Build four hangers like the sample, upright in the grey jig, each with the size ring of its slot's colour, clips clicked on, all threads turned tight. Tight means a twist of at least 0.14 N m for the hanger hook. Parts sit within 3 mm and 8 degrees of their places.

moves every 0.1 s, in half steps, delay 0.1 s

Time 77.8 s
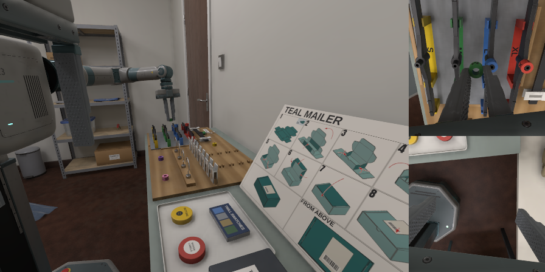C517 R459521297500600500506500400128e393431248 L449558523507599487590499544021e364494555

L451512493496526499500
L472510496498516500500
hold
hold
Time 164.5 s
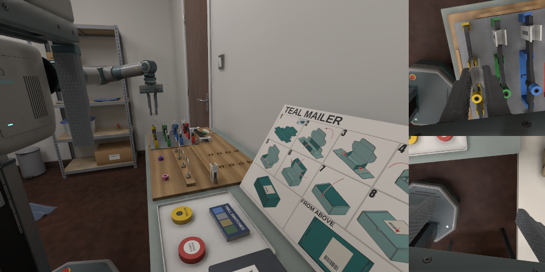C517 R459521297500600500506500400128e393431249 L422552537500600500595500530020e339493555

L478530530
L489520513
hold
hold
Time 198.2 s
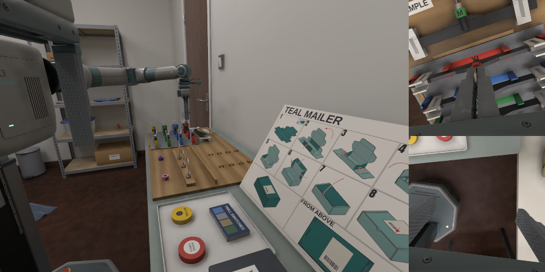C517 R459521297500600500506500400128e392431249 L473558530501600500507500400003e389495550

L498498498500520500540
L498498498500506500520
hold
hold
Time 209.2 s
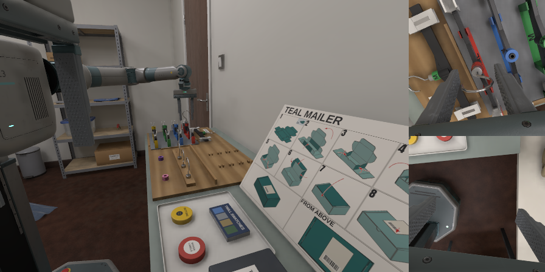C517 R459521297500600500506500400128e392431249 L472559530500600500401500484056e389495550

L500496500500392500500
L498496500500422500500
L498498500500456500500
hold
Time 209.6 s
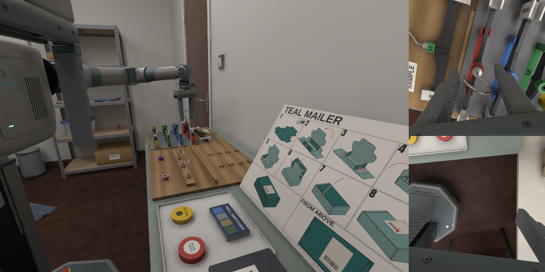C517 R459521297500600500506500400128e392431249 L473559530500600500427500432056e389494549

L498498498500494500500
L498498498500498500460
L498498498500500500460
L498498498500500500460
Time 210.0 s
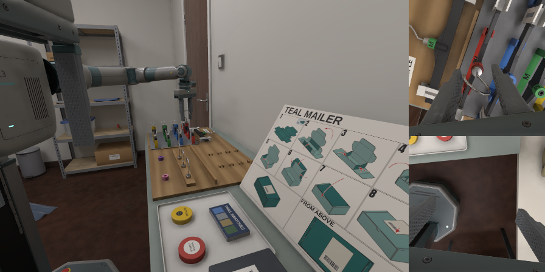C517 R459521297500600500506500400128e392431249 L472559530500600500431500428033e389494550

L498498498500502500491
L498498498500500500495
hold
L498498498500500500500
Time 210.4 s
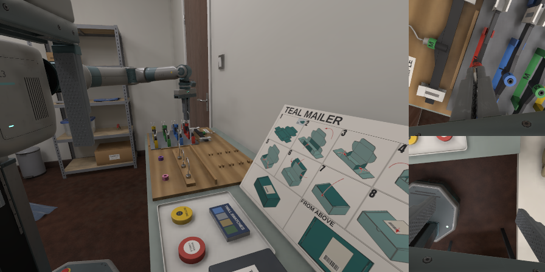C517 R459521297500600500506500400128e392431249 L472559530500600500431500428004e389494549

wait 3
L498498498500544500500
L498498498500586500500
L498498498500620500500
L498498498500630500500e502500498
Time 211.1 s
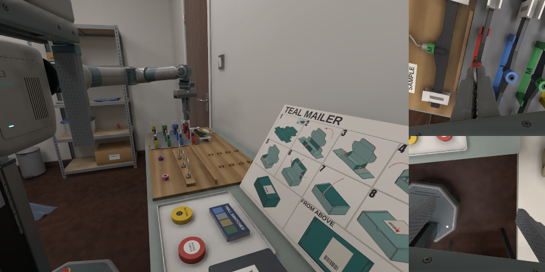C517 R459521297500600500506500400128e392431249 L472559530500600500418500443003e390495549

L498498498500634500500
L498498498500634498500
L496498499500634498500
L496498499500634498500e502498498
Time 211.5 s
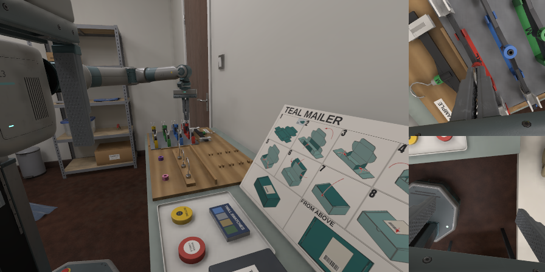C517 R459521297500600500506500400128e392431249 L472559530500600500401500515003e390495549

Re506504499 L498498500500636500500
L498498500500636500500
L498498500500636500500
Re504502501 L498498500500634498500e500496500
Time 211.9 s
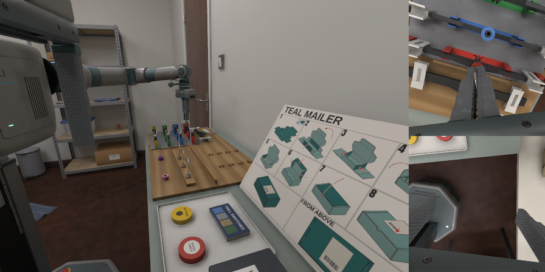C517 R459521297500600500506500400128e392432248 L472559530500600500440500580003e389495550

L498498500500634498500
L498498500500634498500
L498498500500634500500
L500498500500634500500
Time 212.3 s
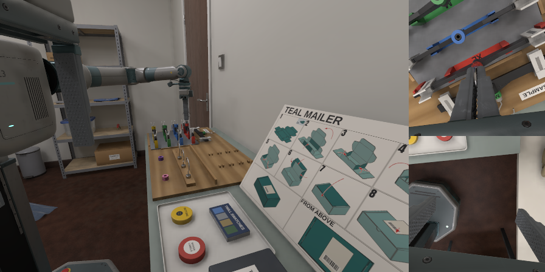C517 R459521297500600500506500400128e392432248 L472559530500600500513500599003e389495550

L500498498500634500500
L500498498500630500500e504498499
L500498498500608498500
L500498498500580498500
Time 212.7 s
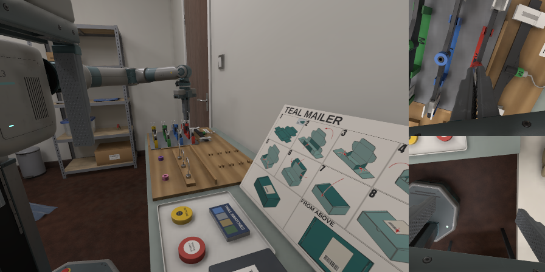C517 R459521297500600500506500400128e392432248 L472559530500600500578500562003e389495550

L498498498500546500500
hold
hold
hold
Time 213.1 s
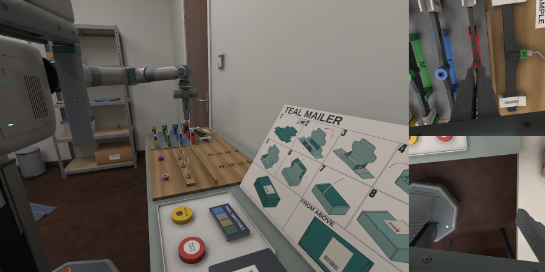C517 R459521297500600500506500400128e393431248 L472559530500600500595500532003e389495550

hold
L498498498500502500519
hold
hold
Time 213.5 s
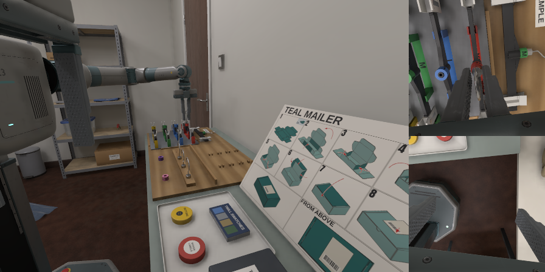C517 R459521297500600500506500400128e393431248 L472559530500600500595500531023e389495550

hold
L498486498
L498466498
L500436498
L499406496
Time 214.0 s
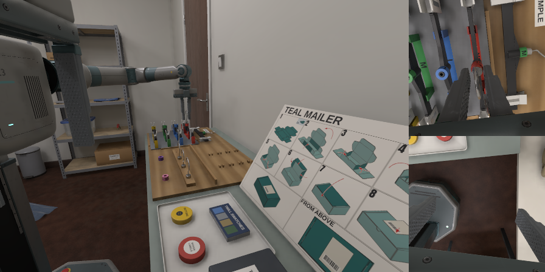C517 R459521297500600500506500400128e393431248 L472557530500600500595500531022e389494550

L498400474
L498416437
L497454398e537478483
L498492373
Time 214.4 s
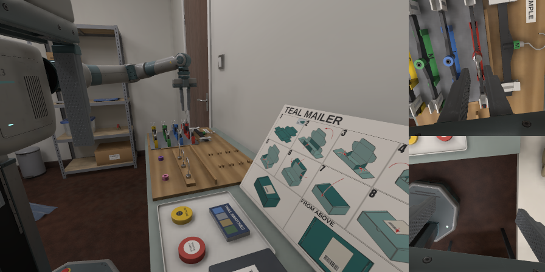C517 R459521297500600500506500400128e393431248 L472543527500600500595500531022e391490549

L497518363
L496530359
L496534359
L496536359
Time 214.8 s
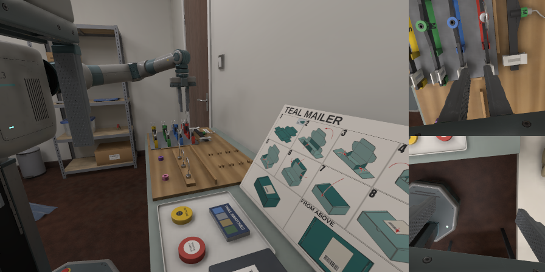C517 R459521297500600500506500400128e392432248 L472543505500600501595500531022e399489545

L496534359
L496536359e578506453
L496534359e582506446
L496534359e585504440
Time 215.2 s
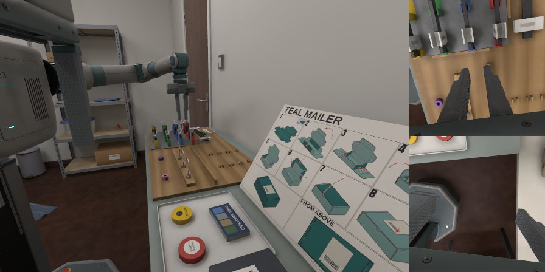C517 R459521297500600500506500400128e392432248 L472550482500600501595500531022e410491539

L496536359
L497534363
L498532373
L497526390
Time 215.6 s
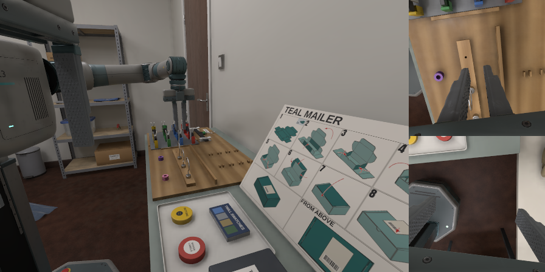C517 R459521297500600500506500400128e392432248 L472556458500600501595500531022e425492528

L496520413
L496514437
L497510462
hold
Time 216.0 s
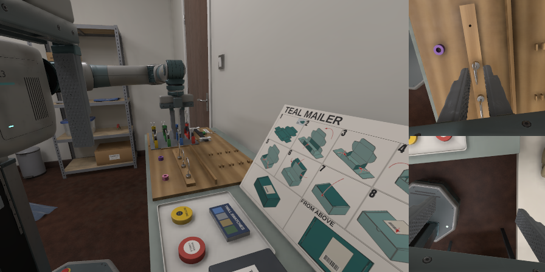C517 R459521296500600500506500400128e392432248 L472560442500600501595500531022e435494518

L499500494
hold
L498498500
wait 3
L497500503
L497500505
